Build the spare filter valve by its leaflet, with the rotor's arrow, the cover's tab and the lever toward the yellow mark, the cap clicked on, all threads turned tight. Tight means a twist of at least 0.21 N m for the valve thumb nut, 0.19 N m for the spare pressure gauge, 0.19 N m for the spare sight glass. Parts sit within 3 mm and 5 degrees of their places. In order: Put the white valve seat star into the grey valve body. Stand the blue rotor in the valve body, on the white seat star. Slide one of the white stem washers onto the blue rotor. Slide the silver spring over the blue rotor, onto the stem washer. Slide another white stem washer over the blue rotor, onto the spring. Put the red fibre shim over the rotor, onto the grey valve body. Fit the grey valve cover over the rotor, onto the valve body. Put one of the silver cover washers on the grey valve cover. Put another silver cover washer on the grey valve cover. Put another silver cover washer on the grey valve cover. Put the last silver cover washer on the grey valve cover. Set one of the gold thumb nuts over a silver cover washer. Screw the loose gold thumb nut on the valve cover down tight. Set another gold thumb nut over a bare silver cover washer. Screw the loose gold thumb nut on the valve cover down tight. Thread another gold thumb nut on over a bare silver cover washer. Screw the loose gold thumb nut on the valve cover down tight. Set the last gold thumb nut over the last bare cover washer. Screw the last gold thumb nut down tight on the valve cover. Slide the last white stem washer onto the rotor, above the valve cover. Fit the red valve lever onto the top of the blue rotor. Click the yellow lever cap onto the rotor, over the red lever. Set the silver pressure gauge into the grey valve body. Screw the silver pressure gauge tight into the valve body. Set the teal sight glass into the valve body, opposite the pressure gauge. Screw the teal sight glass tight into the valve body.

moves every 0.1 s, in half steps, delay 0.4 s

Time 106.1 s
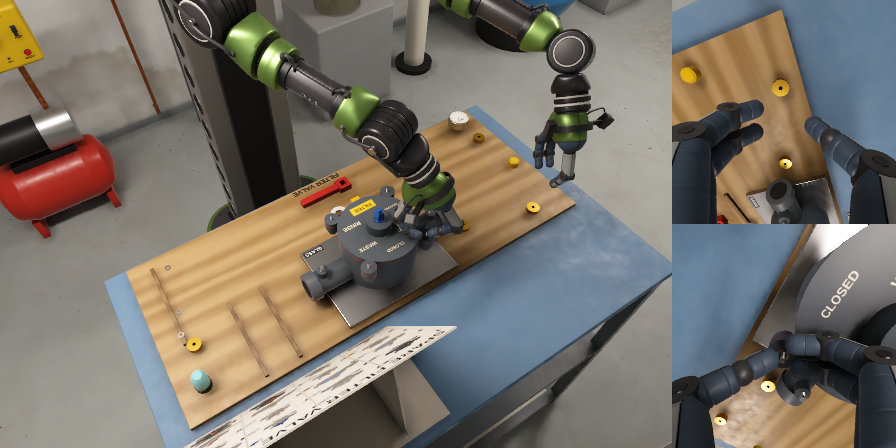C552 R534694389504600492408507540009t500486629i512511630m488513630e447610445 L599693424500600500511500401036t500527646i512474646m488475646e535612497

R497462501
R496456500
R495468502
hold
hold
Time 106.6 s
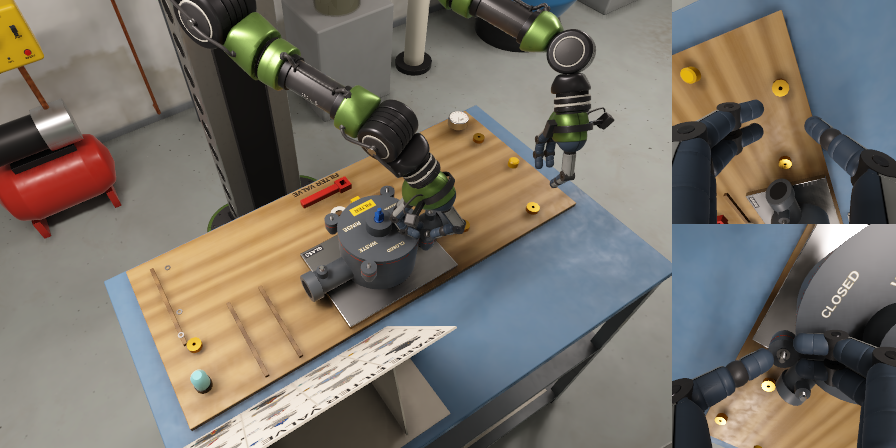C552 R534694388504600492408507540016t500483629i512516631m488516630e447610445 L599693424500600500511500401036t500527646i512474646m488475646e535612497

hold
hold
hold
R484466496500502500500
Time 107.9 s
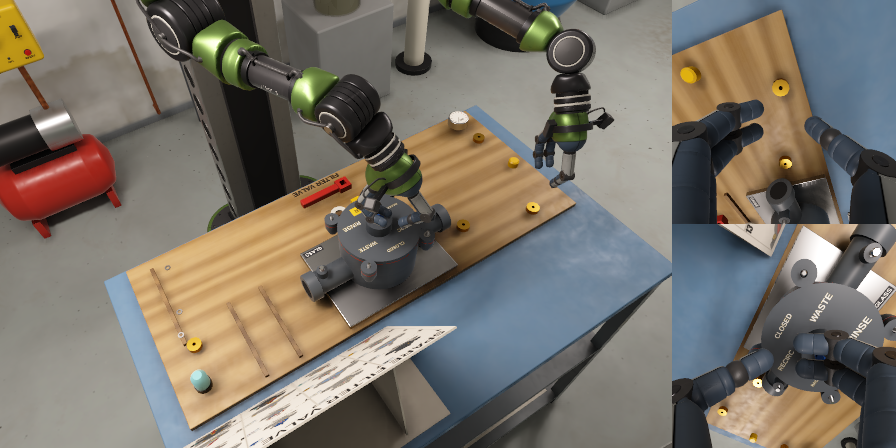C552 R515679383504600492410507543016t500483629i512516631m488516630e432619450 L599693424500600500511500401036t500527646i512474646m488475646e535612497

R381546470500504500500
R381544470
R382544468497504501500
R380546467499504502500
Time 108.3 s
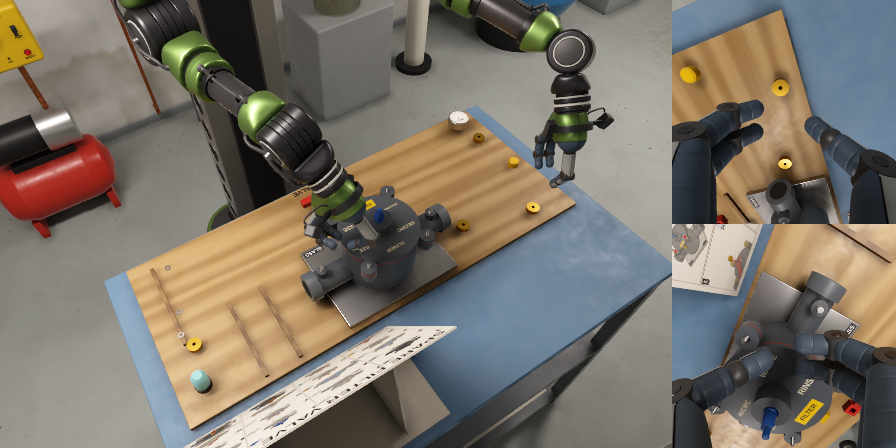C552 R493686377504600493411507545016t500483629i512516631m488516630e420623454 L599693424500600500511500401036t500527646i512474646m488475646e535612497

R382546468499506502500
R381546470
R381546470500504500500
R382544468500504500500
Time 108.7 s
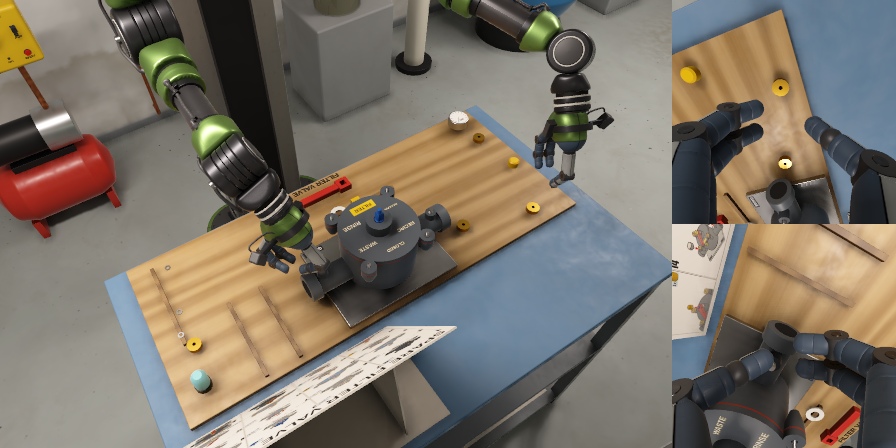C552 R472695371504600492412507547016t500483629i512516631m488516630e412625457 L599693424500600500511500401036t500527646i512474646m488475646e535612497

R382544468500504500500
R382544468499504502500
R383546468499504502500
R385548469497504501500
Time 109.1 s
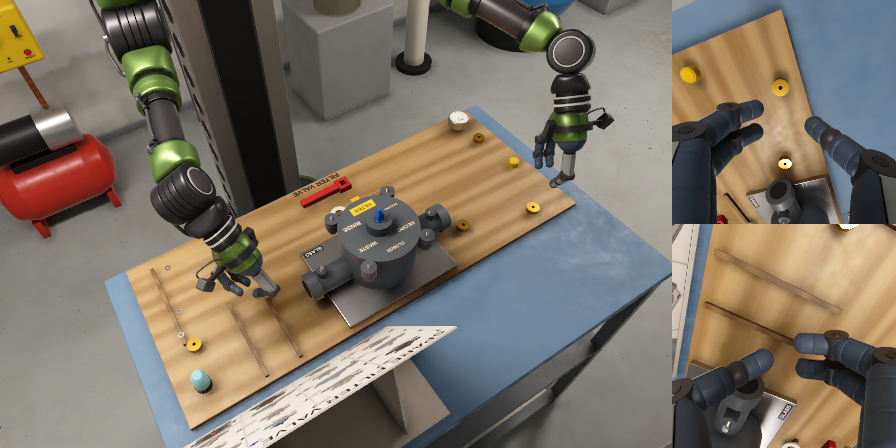C552 R450703365504600493414507550016t500483629i512516631m488516630e407626457 L599693424500600500511500401036t500527646i512474646m488475646e535612497

R399544472498504499500
R418538480500504500500
R449524488
hold
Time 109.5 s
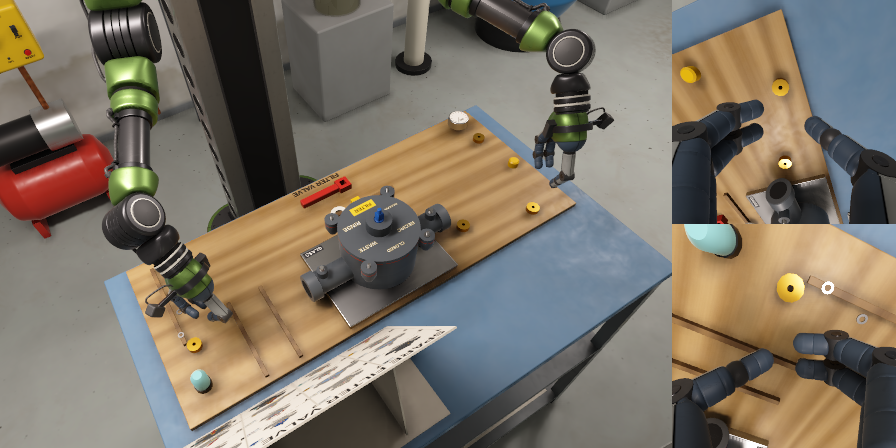C552 R429712358504600492415507552016t500483629i512516631m488516630e403625453 L599693424500600500511500401036t500527646i512474646m488475646e535612497

hold
hold
hold
R499498502
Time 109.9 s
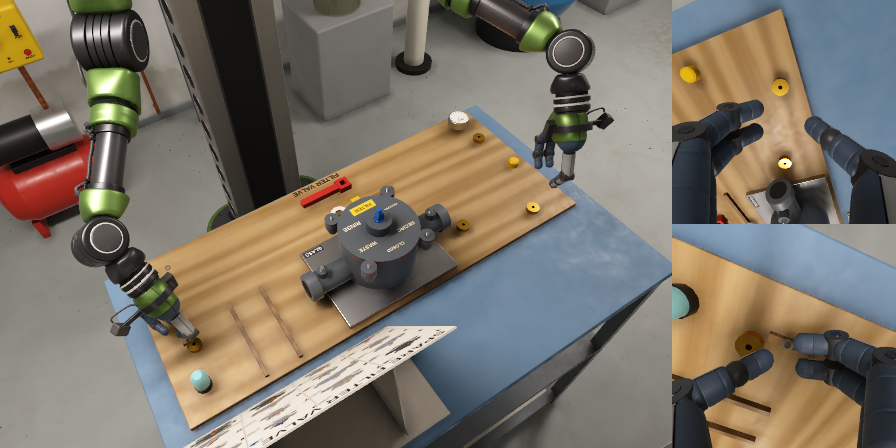C552 R415719355504600492416507554016t500483629i512516631m488516630e400623445 L599693424500600500511500401036t500527646i512474646m488475646e535612497

hold
hold
R502500501
hold
hold
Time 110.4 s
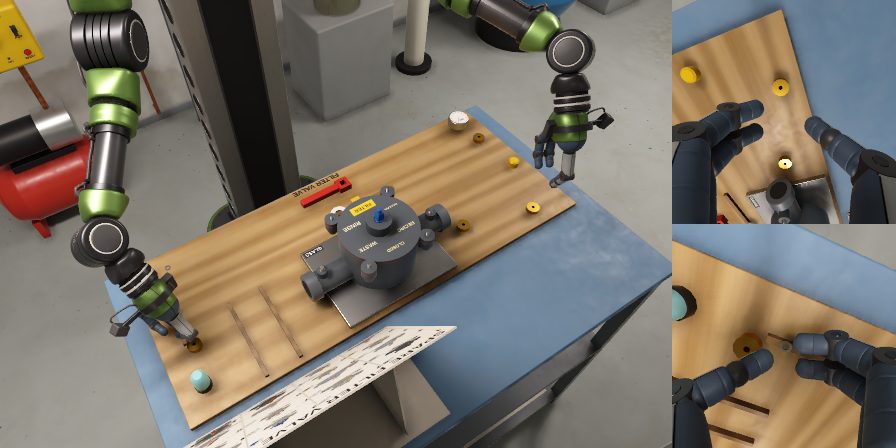C552 R415719355503600492416507554016t500483629i512516631m488516630e400623445 L599693424500600500511500401036t500527646i512474646m488475646e535612497

R499498502
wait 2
R499522504
R498540506497500501500
R497538507
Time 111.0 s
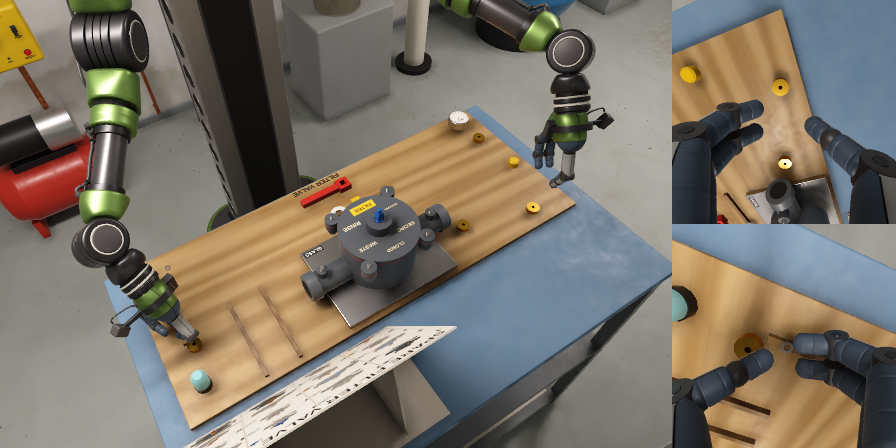C552 R416719355503600492416507554016t500483629i512516631m488516630e400623444 L599693424500600500511500401036t500527646i512474646m488475646e535612497

hold
Rm500500501
hold
Rm500501502
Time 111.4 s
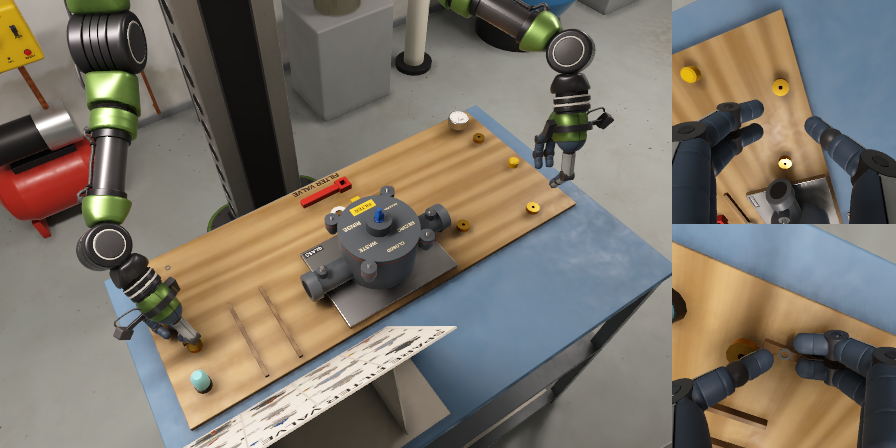C552 R415723355503600492416507554016t500483629i512516631m488516630e400622442 L599693424500600500511500401036t500527646i512474646m488475646e535612497

Rt500504501i500496500m500498502
Ri500495500m500497502
Rt500505500i500495500
R500504504t500505500i500495500m500496501
Rt500505500i500495500m500496501
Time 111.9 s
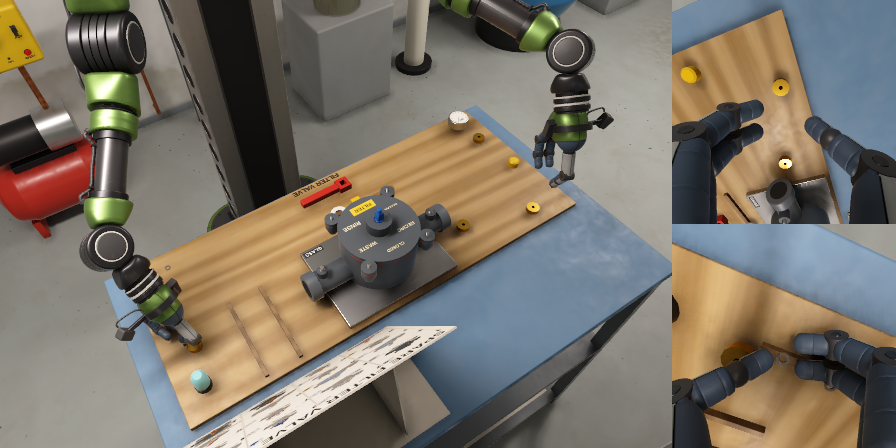C552 R415724355503600491416507554015t500483629i512516631m488515629e400621441 L599693424500600500511500401036t500527646i512474646m488475646e535612497

Rt500505500i500495500m500496501
Rt500504501i500495500m500496501
Rt500500499i500500499m500500501
Rt500501499i500500499m500499499
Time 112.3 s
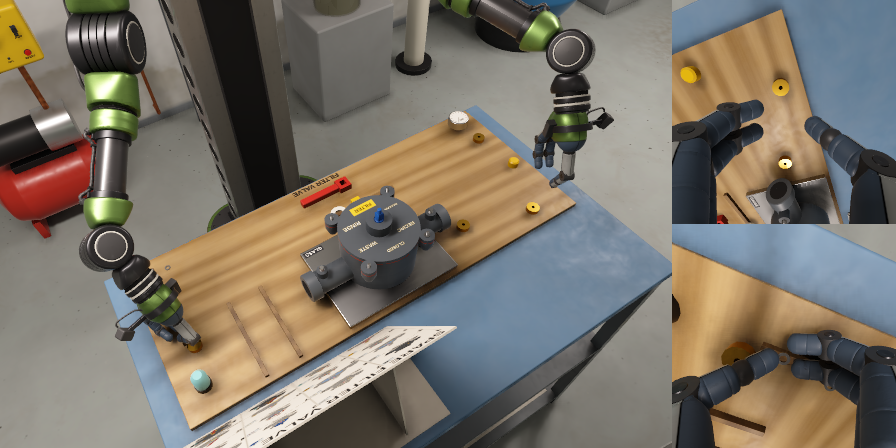C552 R415724355503600491416507554006t500488629i512511631m488512630e400621441 L599693424500600500511500401036t500527646i512474646m488475646e535612497

hold
Rt500502499i500499500m500498500
Rm500498500
hold
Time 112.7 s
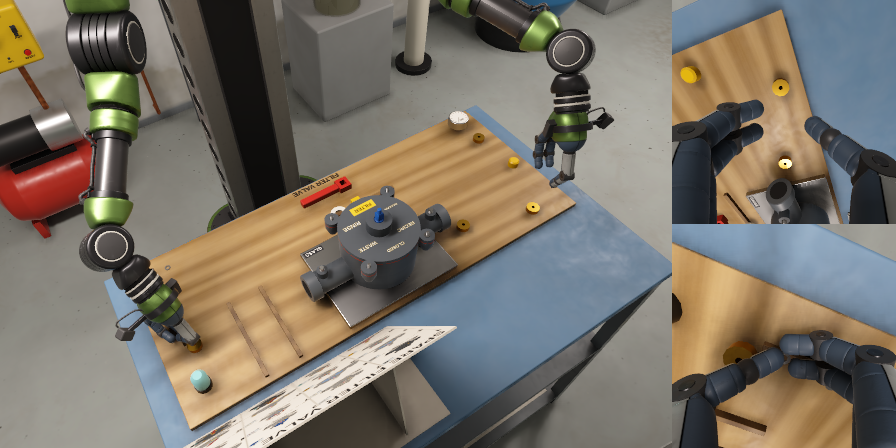C552 R415724355503600491416507554000t500491630i512506631m488510631e400621441 L599693424500600500511500401036t500527646i512474646m488475646e535612497

hold
R513474512502492501500
R529448520502484501500
R558434534500476500500
R586444549500470500500
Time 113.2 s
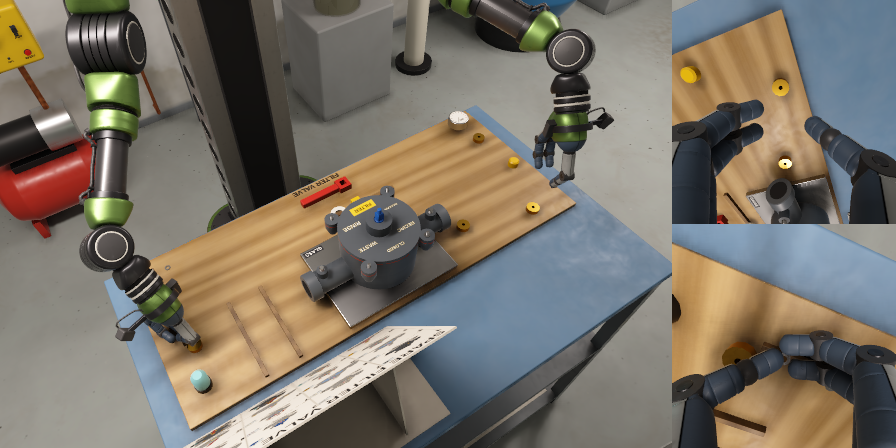C552 R415724355503600491416507554000t500491629i512505630m488510630e400621441 L599693424500600500511500401036t500527646i512474646m488475646e535612497

R602452558500468500500
R608456558502468501500
R608458558502468501500
R608458558502468501500
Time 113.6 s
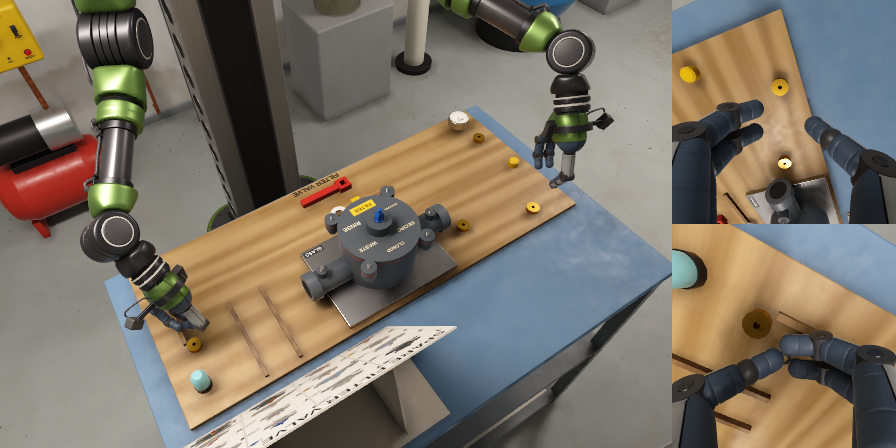C552 R422716359504600492411507544000t500491629i512505630m488510631e401624448 L599693424500600500511500401036t500527646i512474646m488475646e535612497

R608456558501468498500
R605456559501468498500
R605458559501468498500
R605458559503468499500
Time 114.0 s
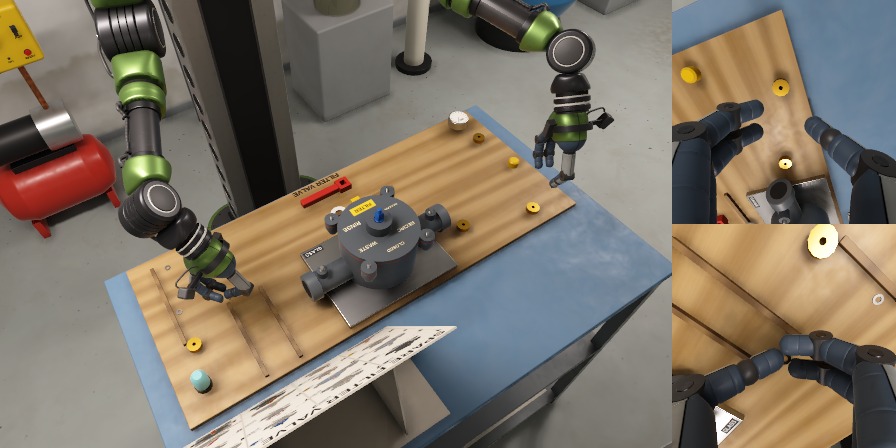C552 R442708369504600493403505525000t500491629i512505630m488510631e404626457 L599693424500600500511500401036t500527646i512474646m488475646e535612497

R606458558503468499500
R607456556501468498500
R608456558501468498500
R608456558501468498500
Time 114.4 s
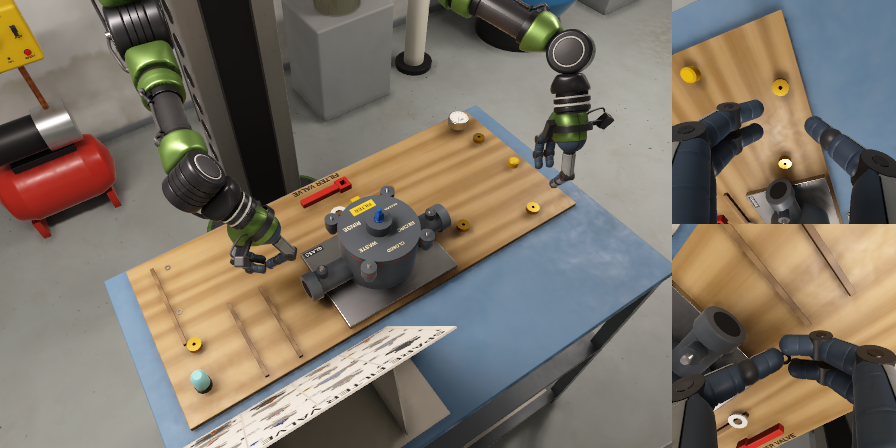C552 R462700380505600494400505505000t500491629i512505630m488510631e406627461 L599693424500600500511500401036t500527646i512474646m488475646e535612497

R605458559501468498500
R606458558501468496500
R608464558501466496500
R610468559501466498500
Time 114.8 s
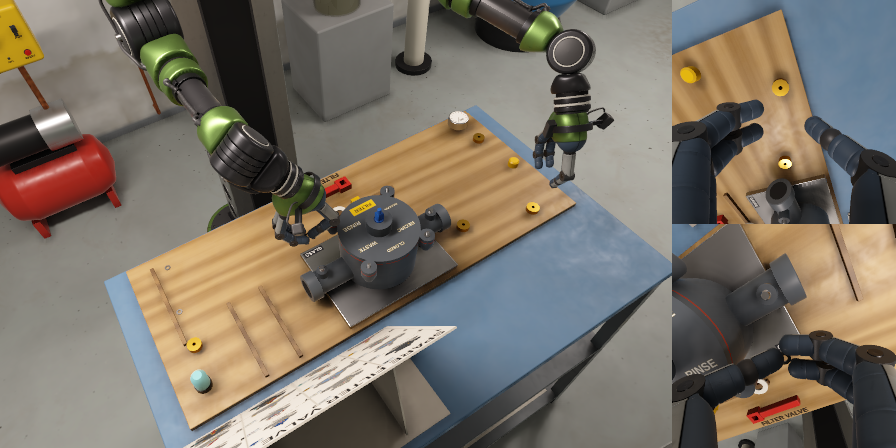C552 R482693390506600496401505485000t500491629i512505630m488510631e410626461 L599693424500600500511500401036t500527646i512474646m488475646e535612497

R610482559501462498500
R604498557501462498500
R581524545501466498500
R552544532501472498500
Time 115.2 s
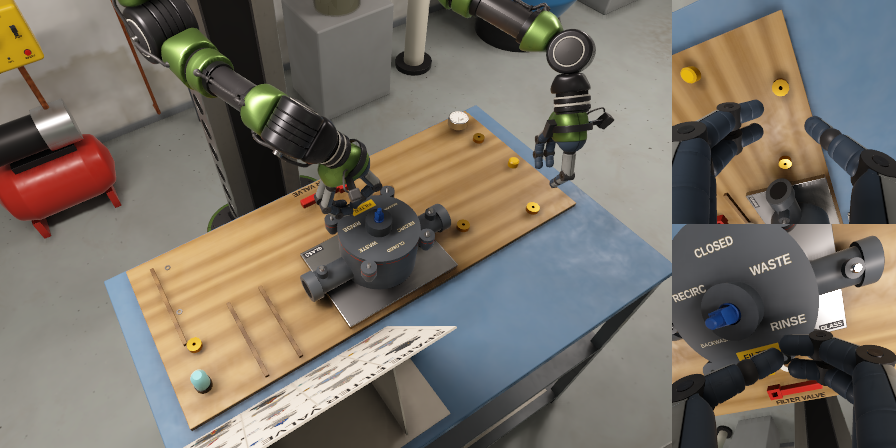C552 R502686401507600497407506465000t500491629i512505630m488510631e418624457 L599693424500600500511500401036t500527646i512474646m488475646e535612497

R524538516
hold
R499502502501498498500
R497498501
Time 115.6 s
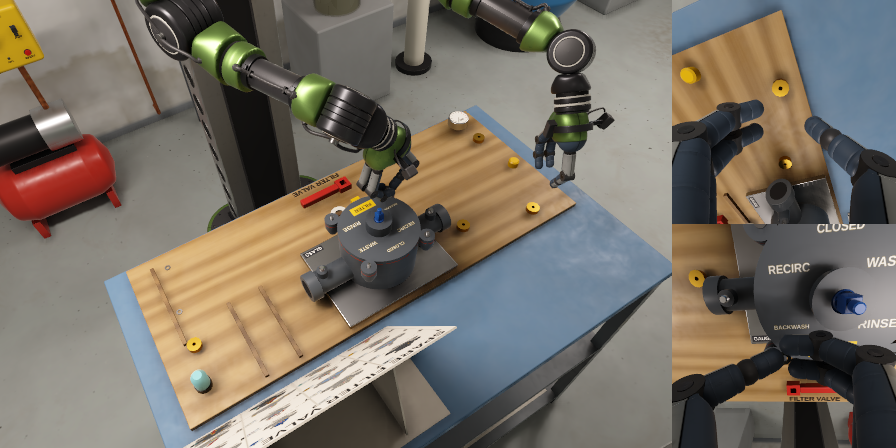C552 R520687410508600499417506445000t500491629i512505630m488510631e430620453 L599693424500600500511500401036t500527646i512474646m488475646e535612497

hold
R497498503
R488500514
R480502529
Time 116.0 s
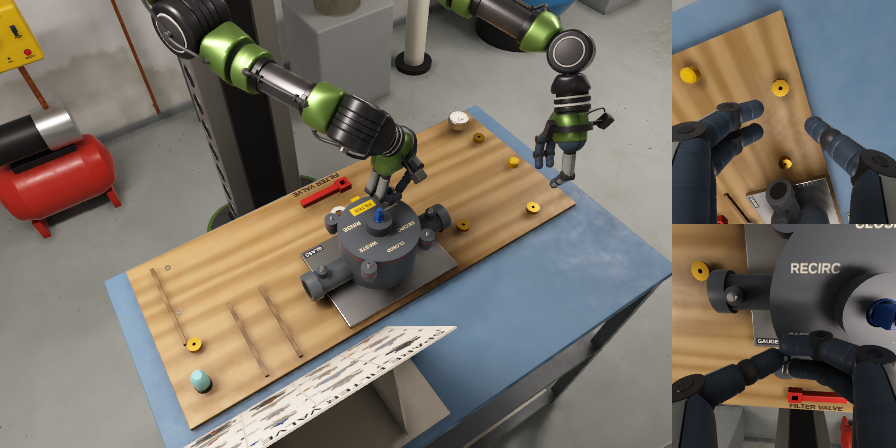C552 R522691411509600500420507441000t500491629i512505630m488510631e434618451 L599693424500600500511500401036t500527646i512474646m488475646e535612497

R478504532
R484504524
R489504511
R494506504
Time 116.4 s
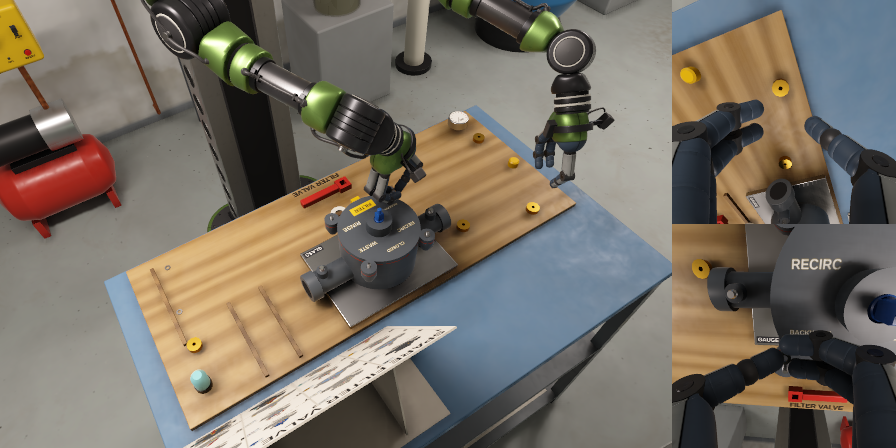C552 R521691413509600500420507441000t500491629i512505630m488510631e433619452 L599693424500600500511500401036t500527646i512474646m488475646e535612497

R497508501
R498510499
hold
R497502501
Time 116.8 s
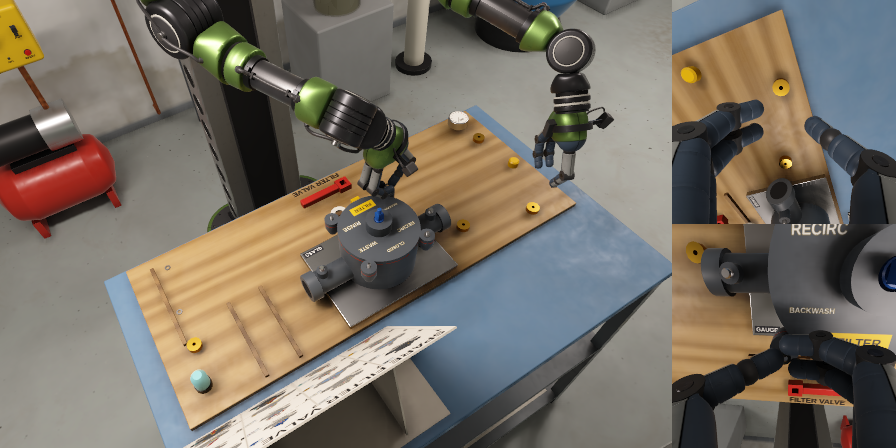C552 R519692417509600500420507441000t500491629i512505630m488510631e430621455 L599693425500600500511500401036t500527646i512474646m488475646e535612497

hold
hold
hold
Rt500501500
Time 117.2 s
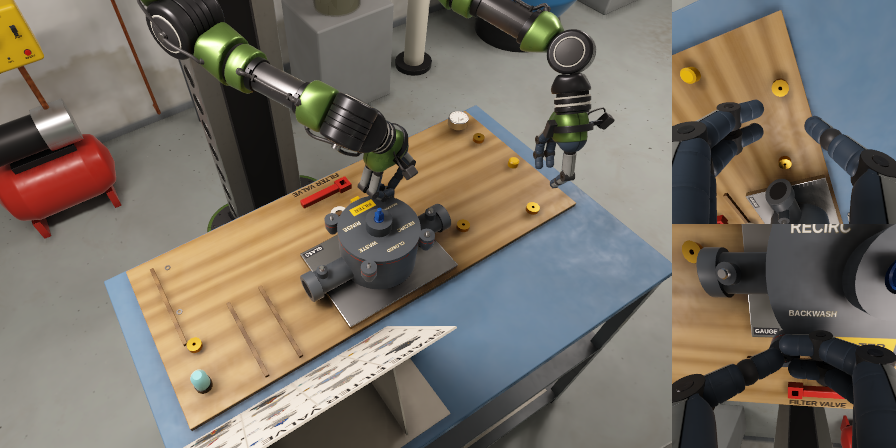C552 R519694416509600500420507441000t500491629i512505630m488510631e430621455 L599693424500600500511500401036t500527646i512474646m488475646e535612497

Rt500501500m500499500
Rt500499500i500501500m500501500
Rt500498500i500503500m500503500
Rt500496500i500504500m500504500
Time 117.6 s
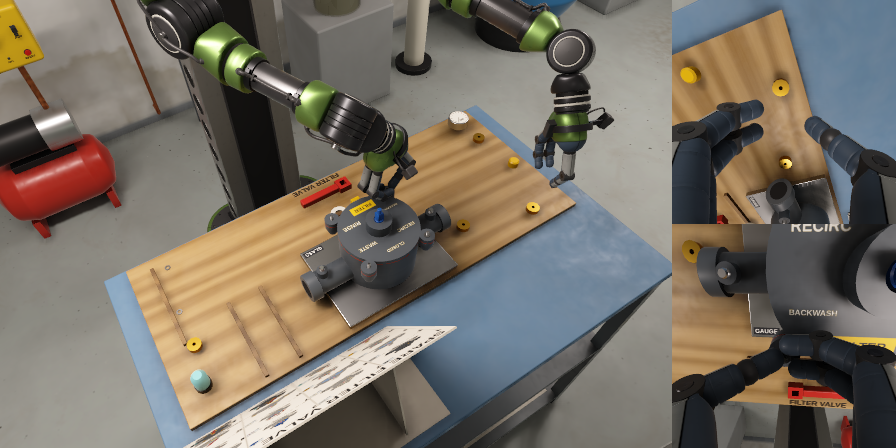C552 R519694417509600500420507441000t500491629i512505630m488510631e430621455 L599693424500600500511500401036t500527646i512474646m488475646e535612497

Rt500493500i500509500m500506500
Rt500494500m500504500
Ri500506501
hold
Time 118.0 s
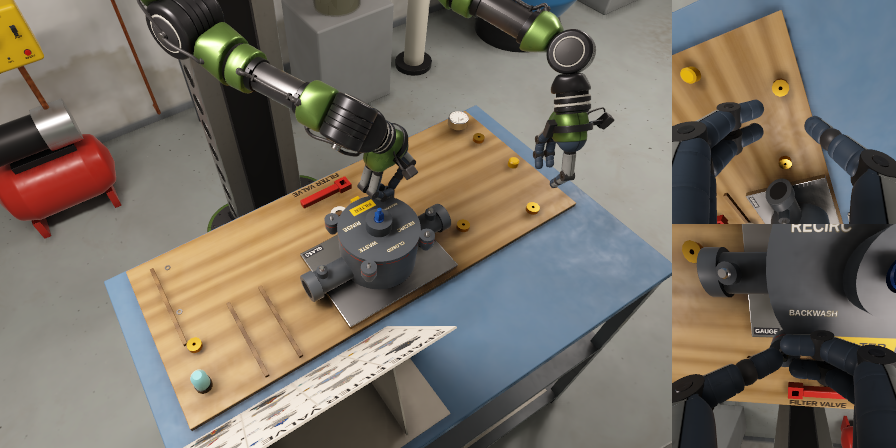C552 R519694417509600500420507441002t500490629i512507630m488512631e430621455 L599693424500600500511500401036t500527646i512474646m488475646e535612497

Rt500499500
R497494501i500501500
R497476501
R497458501
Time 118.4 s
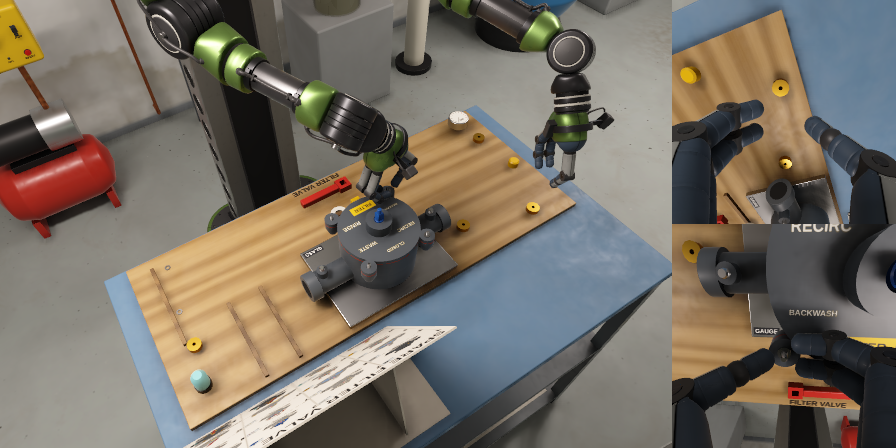C552 R519694416509600500420507441015t500484629i512515631m488516631e430621455 L599693424500600500511500401036t500527646i512474646m488475646e535612497

R497462501
hold
R495494502
hold
hold
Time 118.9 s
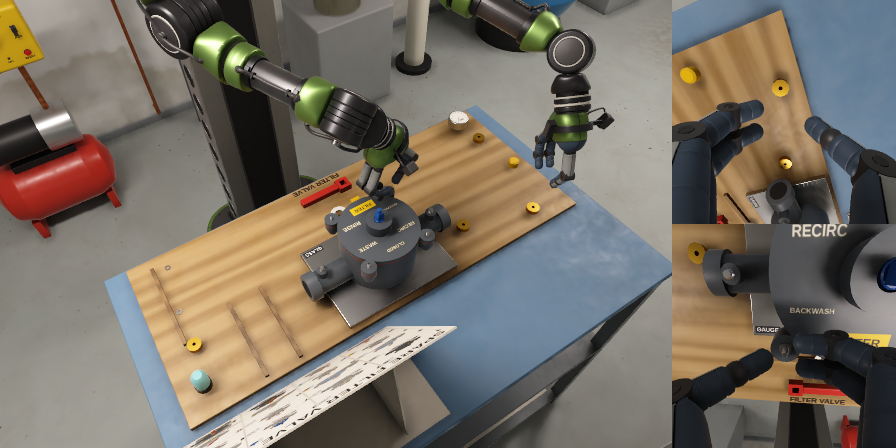C552 R519690416509600500420507441016t500483629i512516631m488516631e429621455 L599693424500600500511500401036t500527646i512474646m488475646e535612497

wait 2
R474478496
R445460491502500501500
R409470485504500501500
R385494482
